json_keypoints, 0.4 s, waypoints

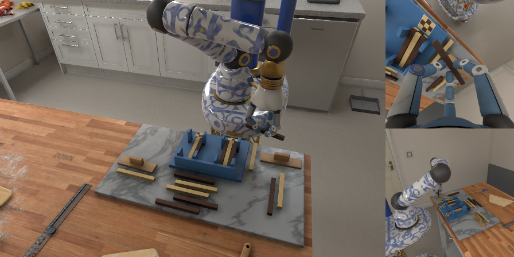R 353 139 110, 0 2 -100, -19 98 2, 16, tips 0 -16 146, 14 8 147, -14 8 146. Base. Camera 1013 133 625, -74 -24 -63, -29 96 -3
{"arm": {"points": [352.6, 136.9, 229.7, 356.1, 121.0, 109.4, 349.1, 156.7, 110.0], "thumb": [0.0, -16.2, 146.0], "index": [14.0, 7.7, 147.1], "middle": [-14.2, 8.2, 146.1]}, "base": [0.0, 0.0, 0.000]}

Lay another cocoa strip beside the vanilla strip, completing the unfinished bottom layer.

{"arm": {"points": [381.3, 33.4, 229.8, 377.1, 27.3, 109.6, 385.3, 46.8, 110.1], "thumb": [0.0, -15.0, 145.5], "index": [10.8, 5.1, 145.7], "middle": [-12.3, 7.2, 145.2]}, "base": [-0.1, -0.1, 0.000]}
